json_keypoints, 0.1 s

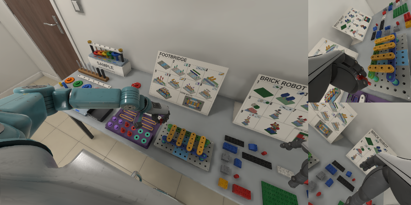R 383 -294 253, 0 0 -100, 100 0 0, 96, tips 15 -12 123, 21 106 124, 4 106 125. L 413 143 147, 6 -6 -100, -70 71 -8, 6, tips 15 -36 124, 24 -56 125, 6 -58 125. Base. Camera 110 33 669, 58 28 -77, 43 -90 0
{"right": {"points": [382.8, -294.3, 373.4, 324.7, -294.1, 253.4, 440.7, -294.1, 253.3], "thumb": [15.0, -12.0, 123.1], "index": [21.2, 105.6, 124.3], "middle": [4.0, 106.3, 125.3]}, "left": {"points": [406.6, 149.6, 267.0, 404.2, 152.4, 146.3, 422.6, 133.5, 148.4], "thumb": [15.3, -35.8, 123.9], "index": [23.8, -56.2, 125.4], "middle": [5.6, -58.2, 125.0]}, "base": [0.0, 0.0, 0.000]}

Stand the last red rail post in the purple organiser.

{"right": {"points": [382.7, -294.4, 373.2, 324.7, -294.4, 253.2, 440.7, -294.3, 253.2]}, "left": {"points": [389.1, 207.4, 261.0, 388.5, 208.1, 140.6, 402.4, 193.8, 142.1], "thumb": [18.3, -61.8, 112.9], "index": [20.3, -41.9, 119.1], "middle": [5.0, -44.4, 118.1]}, "base": [0.0, -0.1, 0.000]}
